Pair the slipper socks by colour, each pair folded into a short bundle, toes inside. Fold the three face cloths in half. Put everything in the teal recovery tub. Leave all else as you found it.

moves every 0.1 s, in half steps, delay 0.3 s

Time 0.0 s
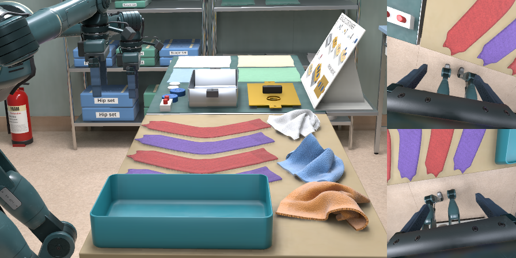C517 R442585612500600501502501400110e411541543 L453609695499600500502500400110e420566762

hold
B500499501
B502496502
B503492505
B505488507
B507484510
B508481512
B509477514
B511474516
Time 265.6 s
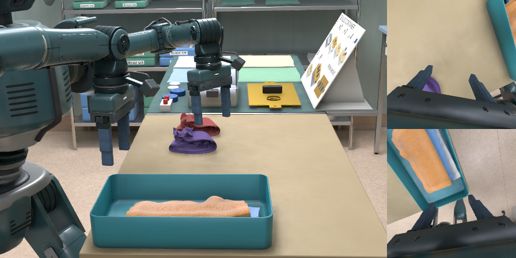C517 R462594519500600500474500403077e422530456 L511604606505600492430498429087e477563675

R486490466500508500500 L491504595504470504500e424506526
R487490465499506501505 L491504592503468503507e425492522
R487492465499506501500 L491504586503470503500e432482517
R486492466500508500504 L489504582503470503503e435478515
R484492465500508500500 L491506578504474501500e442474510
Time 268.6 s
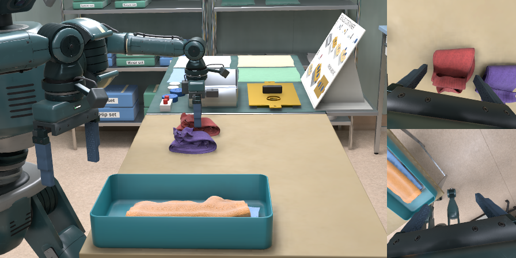C517 R448588486500600500452500412109e389535439 L502629679500600500498500400110e427567686

L500514500
L500504500
hold
hold
hold
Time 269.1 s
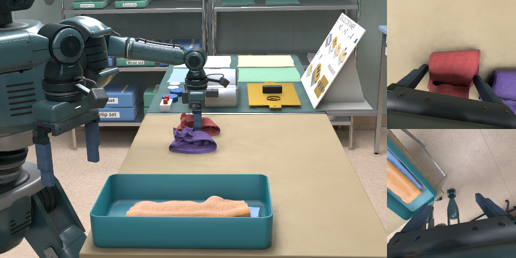C517 R448588486500600500452500412109e389535439 L502635679500600500498500400110e428568686

L500502500
hold
L500502500
L500502500500500500497
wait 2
L500500500501500501497
hold
L500502500
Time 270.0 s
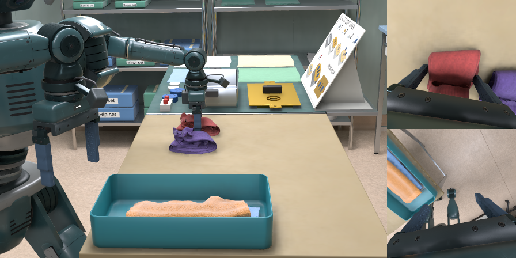C517 R448588485500600500452500412109e389534439 L502636679500600500498500400107e428568686

L500502500501500499497
hold
L500502503500500500497
hold
L500502500500500500497
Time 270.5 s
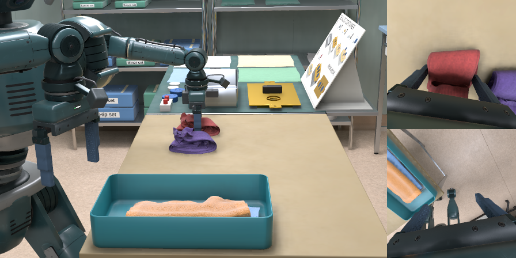C517 R448588485500600500452500412109e389534439 L502635679500600500498500400101e428568686

L500502500
L500502500500500500497
hold
hold
hold
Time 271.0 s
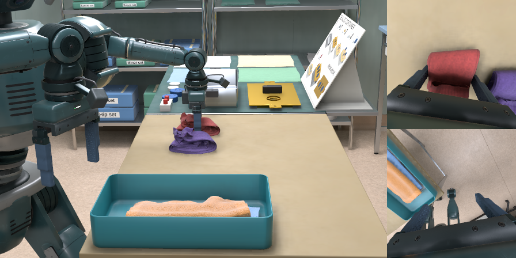C517 R448588486500600500453500412109e389534439 L502636679500600500498500400095e428568686

L501502501503500500497
hold
L499502501500500500497
hold
L499502501500500500497
hold
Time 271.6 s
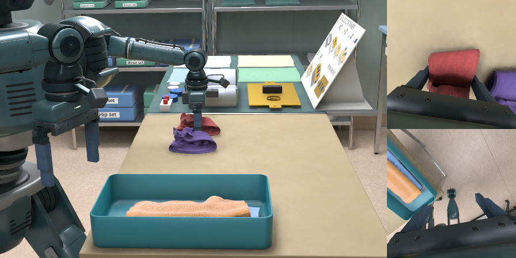C517 R448588485500600500453500412109e389534439 L502635679500600500498500400089e428568686

hold
hold
L501502501503500500497
hold
L500502500500500500497
L500502500500500500500
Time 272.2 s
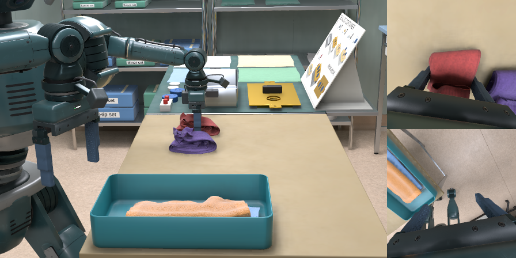C517 R448588486500600500452500412109e389534439 L502636679500600499498499400083e428568686

L501502501500500500497
hold
hold
L500502500
L500502500503500500497
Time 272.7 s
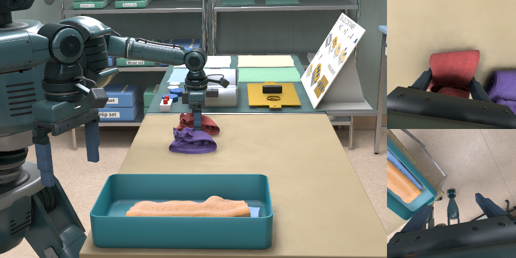C517 R448588486500600500452500412109e389534439 L502636679500600500498500400075e428568686

hold
L499502501500500500497
hold
L501502501500500500497
hold
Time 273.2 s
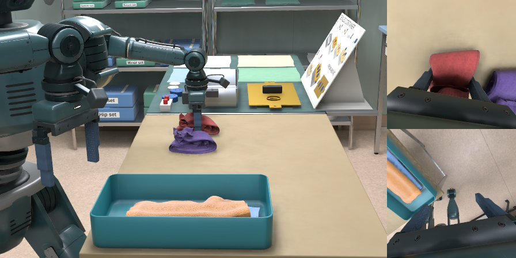C517 R448588485500600500452500412109e389534439 L502635679500600500498500400069e428568686

L500502500
hold
L500502500501500499497
hold
L500502500501500501497
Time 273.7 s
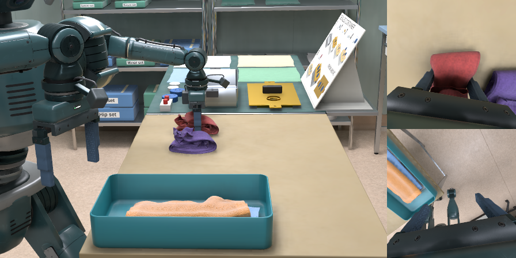C517 R448588486500600500453500412109e389534439 L502636679500600500498500400066e428568686

hold
L500502503500500500497
hold
hold
L500502500
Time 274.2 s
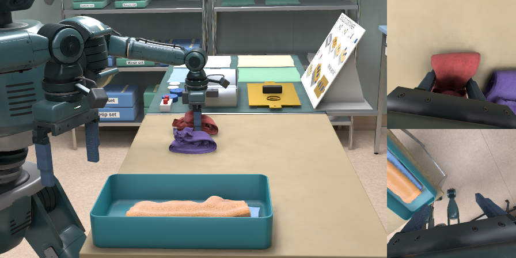C517 R448588485500600500453500412109e389534439 L502635679500600500498500400058e428567686

L500502500500500500497
hold
L500502500500500500497
hold
L500502500503500500497
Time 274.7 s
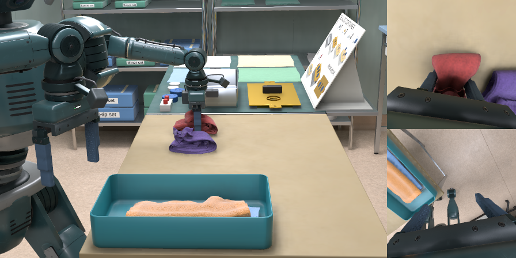C517 R448588485500600500452500412109e389534439 L502636679500600500498500400055e428568686

hold
L500502500500500500500
hold
L500502500500498500497
hold
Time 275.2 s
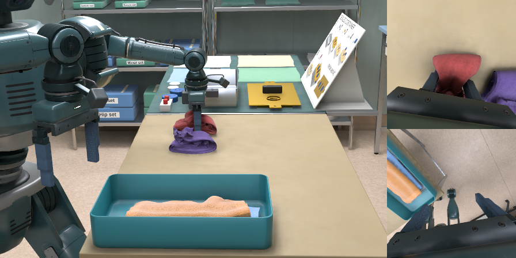C517 R448588485500600500452500412109e389534439 L502635679500600500498500400049e428567686

L500502503500500500497
hold
L500502500500500500497
hold
hold
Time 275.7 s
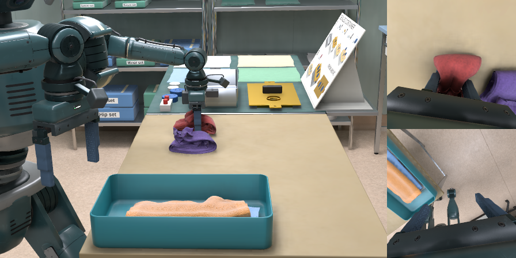C517 R448588485500600500452500412109e389534439 L502635679500600500498500400044e428567686

hold
L500502500500500500497
hold
L500502500500500500497
hold
L500502500501500501497
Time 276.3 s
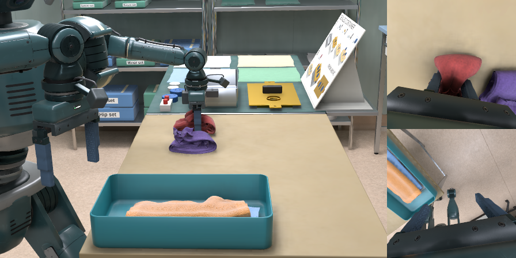C517 R448588485500600500452500412109e389534439 L502635679500600500498500400039e428567686

hold
hold
L500500500
hold
hold
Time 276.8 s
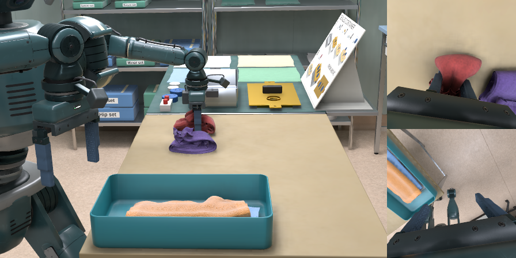C517 R448588486500600500453500412109e389534439 L502635679499600500498500400034e428567686

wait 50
L500502500500500500497
hold
L500500500500500500497
hold
hold
L500502500500500500497
hold
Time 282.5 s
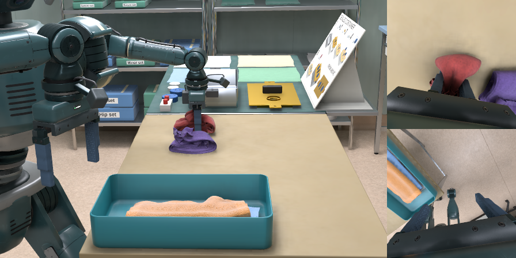C517 R448588486500600500452500412109e389534439 L502635679500600500498500400030e428567686

L500502500500500500497
hold
hold
hold
hold
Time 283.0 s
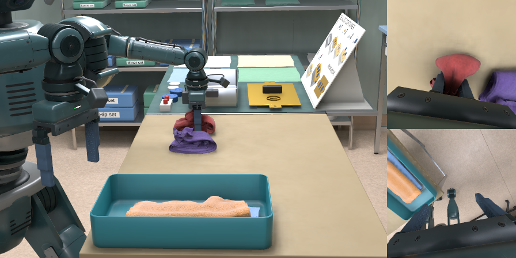C517 R448588486500600500453500412109e389534439 L502635679500600500498500400026e428567686

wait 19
L500490500
L500478500
L500468500500500500497
L500460497
L501456496500500500497
L500456494
L500458492e497500500
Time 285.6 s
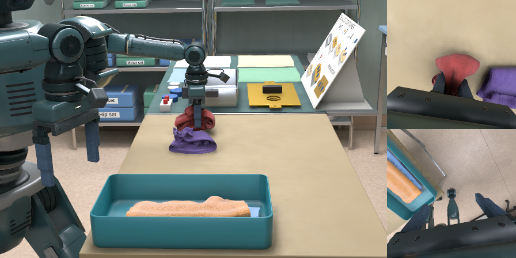C517 R448588486500600500452500412109e389535439 L502630679500600500498500400024e428566686

L501460490
L501462484
L500462480
L500464475
L500466472
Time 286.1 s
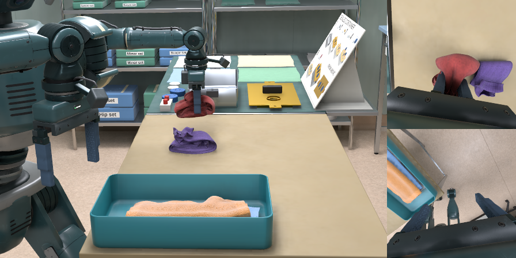C517 R448588486500600500452500412109e389534439 L502619677500600500498500400023e427565686

L501472473
L500480480
L500490489
hold
hold
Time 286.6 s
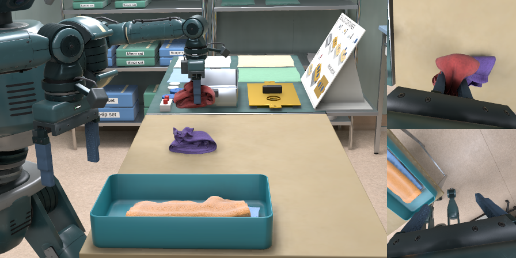C517 R448588486500600500453500412109e389534439 L502610670500600500498500400023e429563686

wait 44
L501500493
L504498484e511506500
L507498473
L507498467
L507498459
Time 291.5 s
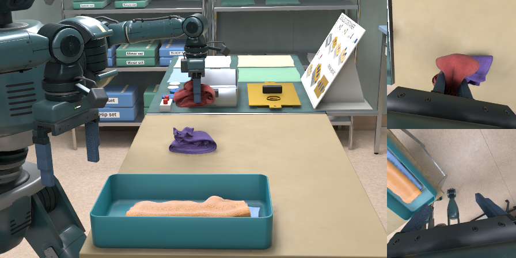C517 R448588486500600500453500412109e389534439 L502609669500600500498500400023e430563686

L510496450
L511496443
L512498436500502500500
L512498433e548502497
L511498432
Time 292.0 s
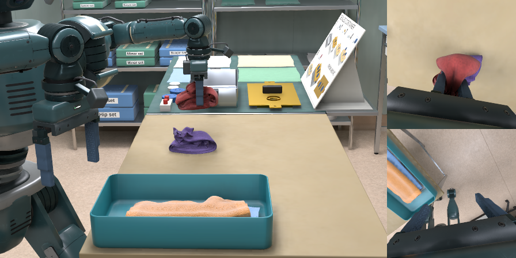C517 R448588486500600500452500412109e389534439 L504609659499600500498500400023e435563687

L511496432499500499500
L511496432
L509498431
L509498431
L509498433
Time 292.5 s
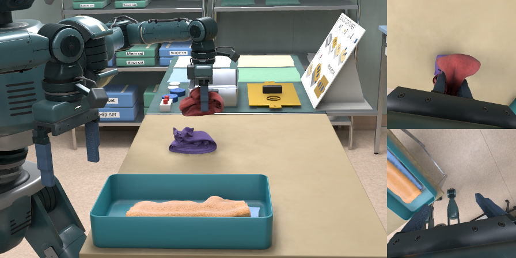C517 R448588486500600500452500412109e389534439 L507608642500600501498501400023e447562686

L508498432500502500500
L508498432
L508498432
L508498432
L507498431
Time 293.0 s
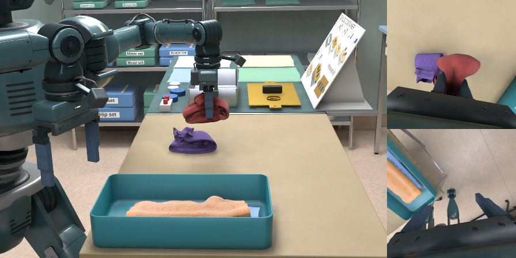C517 R448588486500600500452500412109e389534439 L510608623500600501497501400023e464560682

L505500432497502500500
L507500433
L507498433
L505498432
L505500432
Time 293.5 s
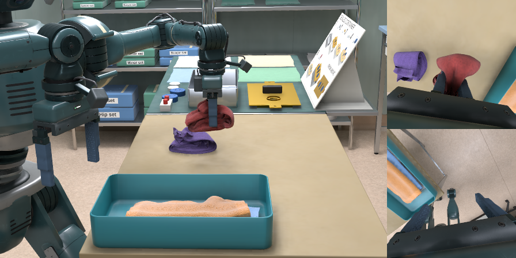C517 R448588486500600500452500412109e389534439 L512607605500600500496500400023e481559673

Re500502500 L504500434e549492447
L504498434
L504498434
L502500432500502500500
L504500434
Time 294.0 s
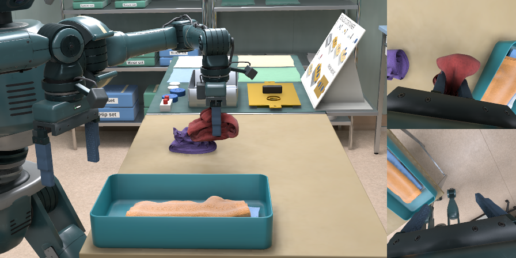C517 R448588486500600500453500412109e389534439 L513607587500600500496500400023e495559659

L504498434
L504498434
L502500432
L502500432499502499500
L501500434e519492435
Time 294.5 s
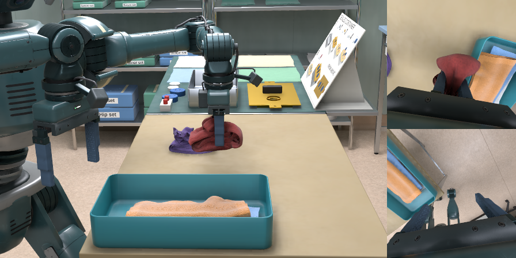C517 R448588486500600500452500412109e389535439 L514607569500600500495500400023e506558643

L501502431e517492432
L501506425e514494429
L499510421
L498512425
L495518434
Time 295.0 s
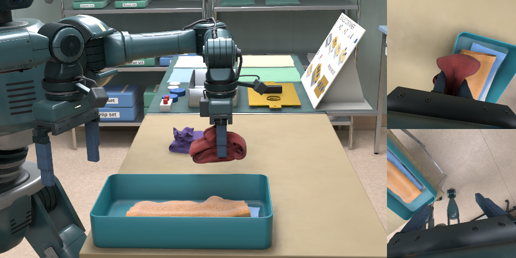C517 R448588486500600500453500412109e389534439 L515607550500600500495500400023e512556625

L497526455
L500532472
L500538486
L500544492
L500546494
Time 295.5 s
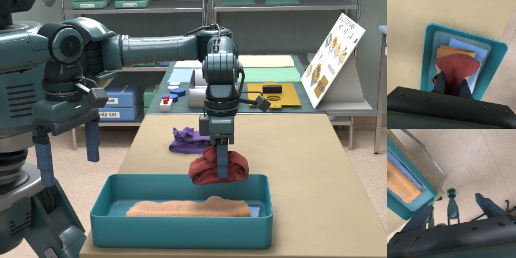C517 R448588485500600500452500412109e389535439 L514612532500600500495500400023e514558608

L500542497
L499532499
L500524500
L500514500
hold
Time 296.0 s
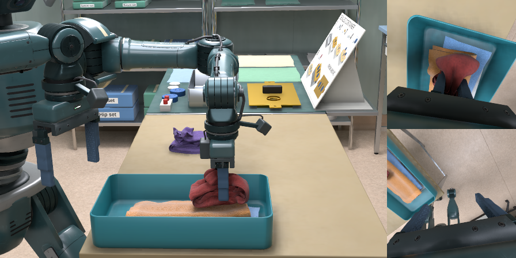C517 R448588486500600500453500412109e389535439 L514623530500600500495500400023e514564605

hold
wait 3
L500504500
L500506500500500500505
hold
hold
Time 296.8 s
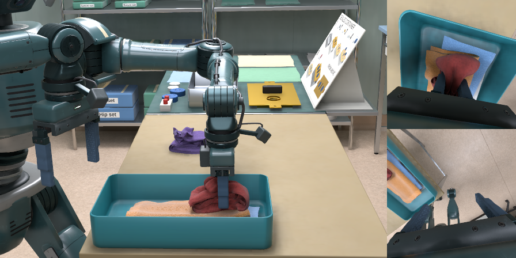C517 R448588486500600500452500412109e389535439 L514626530501600500494500400023e513565605

hold
L500502500500500500511
hold
hold
hold
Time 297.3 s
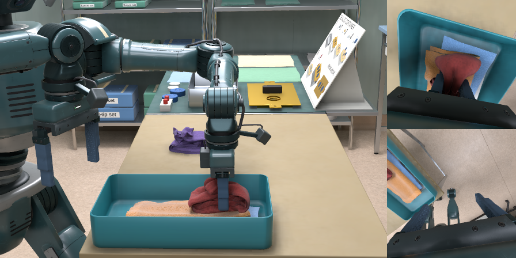C517 R448588486500600500452500412109e389535439 L514627530501600500495500400028e513566605

L500500500500500500512
hold
hold
hold
L500500500500500500512
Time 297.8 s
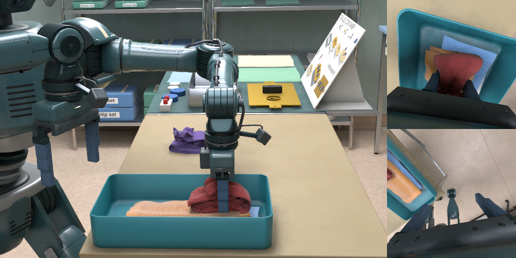C517 R448588486500600500452500412109e389535439 L514627530501600500495500400048e513566605

hold
hold
hold
hold
hold
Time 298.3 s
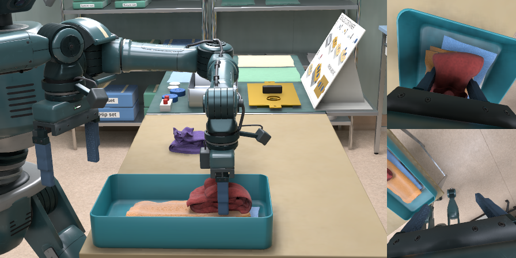C517 R448588486500600500452500412109e389535439 L514627530500600500495500400063e513566605

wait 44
L500500500500500500511
hold
hold
hold
L500500500500500500512
hold
hold
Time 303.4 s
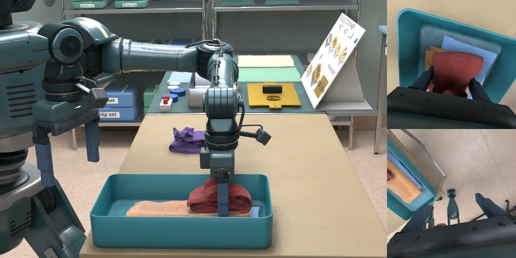C517 R448588486500600500452500412109e389535439 L514627530501600500495500400074e513566605

hold
L500500500500500500512
hold
hold
hold
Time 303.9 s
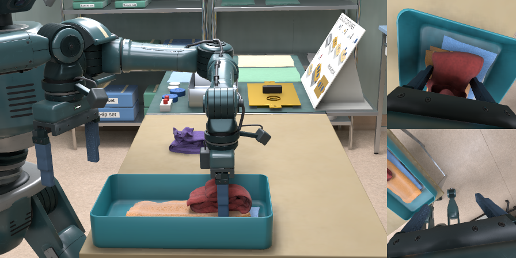C517 R448588486500600500452500412109e389535439 L514627530501600500495500400091e513566605

L500500500500500500512
hold
hold
hold
hold
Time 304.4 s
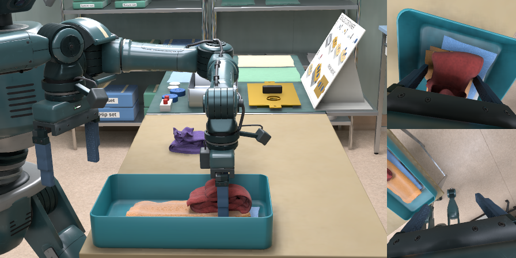C517 R448588486500600500452500412109e389535439 L514627530501600500495500400110e513566605

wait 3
L500486500
L500474500
L499460501e501472501
L500450503e501468501
L500442503
L499440507
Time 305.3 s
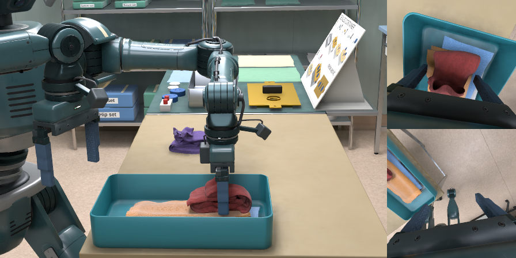C517 R448588486500600500452500412109e389535439 L514623530501600500495500400110e513565605

L497442528
L495446551
L492460571
L492474579
L491488578
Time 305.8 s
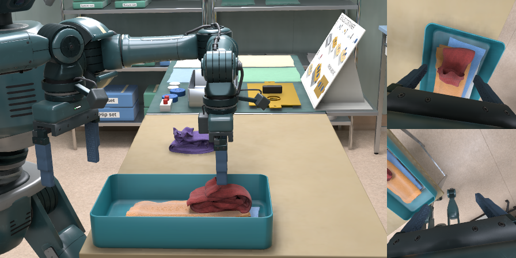C517 R448588485500600500452500412109e389535439 L514608534501600500495500400110e514557608

L489498576
L491502578501498501500
L489502579
L489502579e471500578
L489502579e465496578
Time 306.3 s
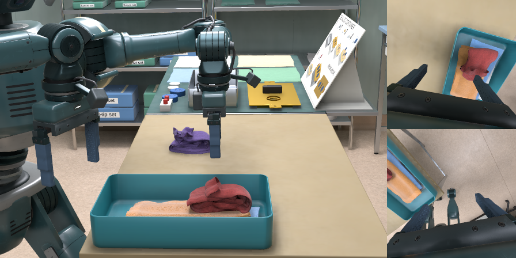C517 R448588486500600500452500412109e389535439 L511603555501600499495500400110e511556628

L488502581e460502578
L486502582
L489504582501498501500
L489504582
L488504584
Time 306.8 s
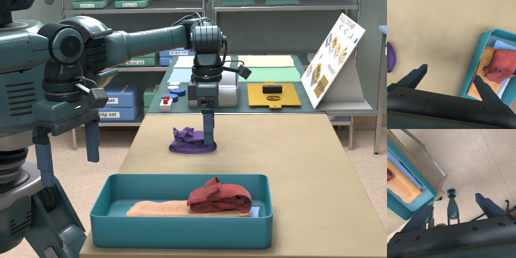C517 R448588486500600500452500412109e389535439 L508604576500600499495499400110e503556649

L488504584
L489504582
L489504582
L489504582503498500500
L489506579
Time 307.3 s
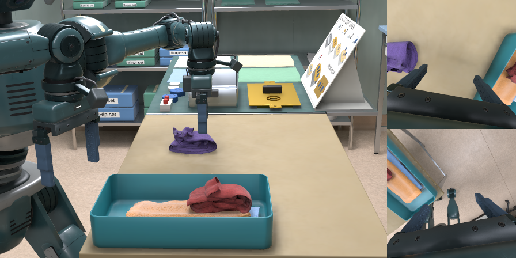C517 R448588486500600500453500412109e389535439 L505604596500600499496499400110e486559669

L491506578e414512536
L491506578e417512533
L492508576e420512525
L492510574500498500500
L492518571
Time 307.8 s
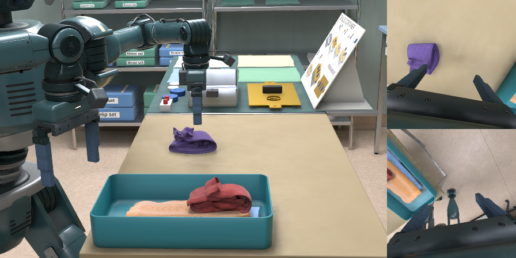C517 R448588486500600500452500412109e389535439 L502606620500600500497500400110e464561682

L493528567
L495532557501500501500
L497530545
L497524534
L497516523e479504502
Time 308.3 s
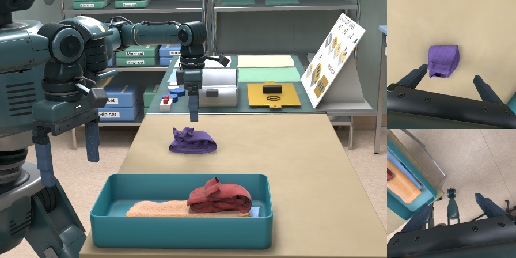C517 R448588486500600500453500412109e389535439 L500610637500600500498500400110e443562686

L499508513e493506499
Le497506500
hold
hold
L503512497
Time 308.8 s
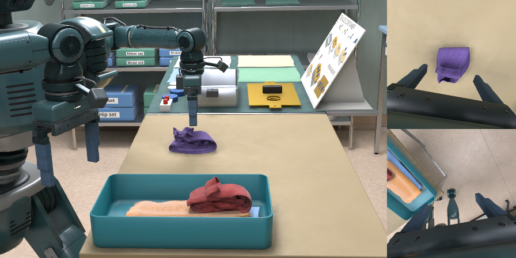C517 R448588486500600500452500412109e389535439 L499616646499600500498500400110e436563687

L507524496
L507534496
L506538497
L504540499
L503542500
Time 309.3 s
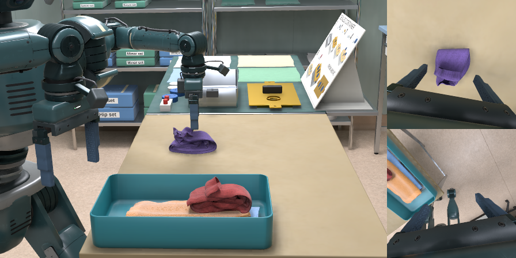C517 R448588486500600500453500412109e389534439 L500619645499600500498500400110e437563687

L500542500e501502501
L500540500e501506501
L501534499
L501528499
L500518500
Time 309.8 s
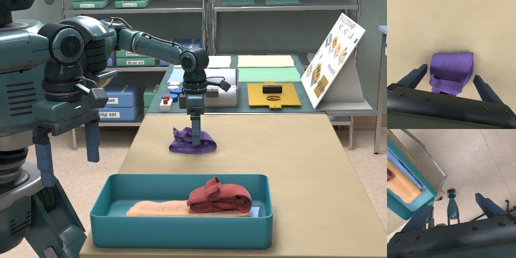C517 R448588486500600500452500412109e389535439 L501630645499600500498500400110e440562687

hold
hold
hold
hold
L500502500
L500506500499502499497
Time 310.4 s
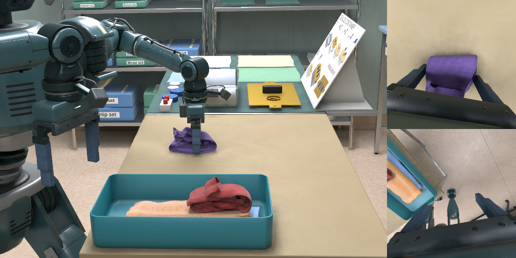C517 R448588486500600500452500412109e389535439 L501635645499600500498500400110e441562687

hold
hold
L501504501501500501497
hold
L500502503503500500497
hold
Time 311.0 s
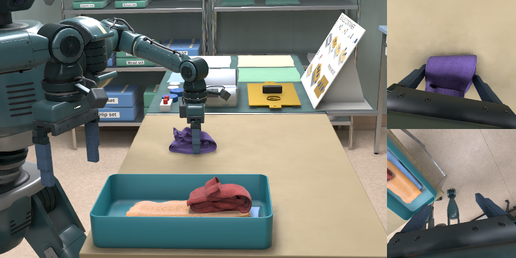C517 R448588485500600500453500412109e389535439 L501636645500600499497499400104e441562687

hold
hold
L499504501501500501497
hold
L499504501501500499497
hold
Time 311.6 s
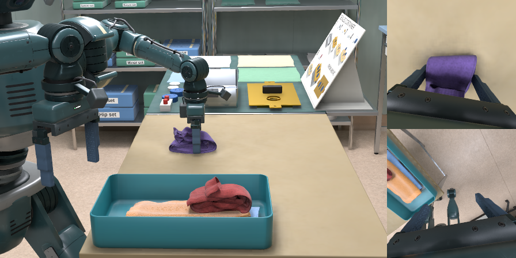C517 R448588485500600500453500412109e389535439 L501636645500600499497499400101e441562687

L499502501503500500497
hold
L500504503501500501500
hold
L500504503501500501497
